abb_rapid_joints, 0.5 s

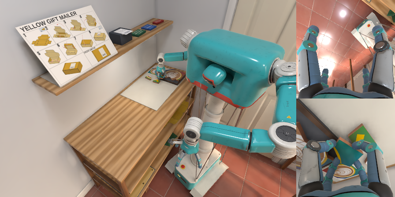R joints -47 18 46 99 38 -77 15, -71 -638 885, -7 -14 -99, 39 -91 10, 56, tips 0 -34 123, 26 0 123, 0 35 123, -26 0 123. L joints 71 38 -77 91 -101 80 -23, 462 139 1042, 0 0 -100, 0 -100 0, 126, tips 0 73 123, 73 0 123, 0 -73 123, -73 0 123. Torso joints 648. Base. Camera 851 364 1797, -45 -60 -66, -77 63 -5
T_ROB_R: MoveAbsJ [-46.7,17.7,46.1,99.3,37.9,-77.3,15.3], vmax, fine, tool0;
T_ROB_R: g_MoveTo 56.3;
T_ROB_R: Set_thumb [0.0,-34.2,122.6];
T_ROB_R: Set_index [26.4,0.0,122.5];
T_ROB_R: Set_middle [0.0,35.4,122.9];
T_ROB_R: Set_ring [-25.7,0.0,122.9];
T_ROB_L: MoveAbsJ [70.5,38.2,-77.4,91.3,-101.4,79.7,-22.9], vmax, fine, tool0;
T_ROB_L: g_MoveTo 126.1;
T_ROB_L: Set_thumb [0.0,72.7,123.1];
T_ROB_L: Set_index [72.8,0.0,123.1];
T_ROB_L: Set_middle [0.0,-72.8,123.1];
T_ROB_L: Set_ring [-72.8,0.0,123.1];
Set_torso [647.9];
Set_base [0.0,0.0,0.0];

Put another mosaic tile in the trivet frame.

T_ROB_R: MoveAbsJ [-45.7,12.8,52.7,95.4,34.8,-74.7,24.2], vmax, fine, tool0;
T_ROB_R: g_MoveTo 41.8;
T_ROB_R: Set_thumb [0.0,-19.6,118.3];
T_ROB_R: Set_index [4.4,2.0,112.5];
T_ROB_R: Set_middle [1.0,10.4,113.9];
T_ROB_R: Set_ring [-2.7,2.0,111.9];
T_ROB_L: MoveAbsJ [70.5,38.2,-77.4,91.2,-101.4,79.6,-22.9], vmax, fine, tool0;
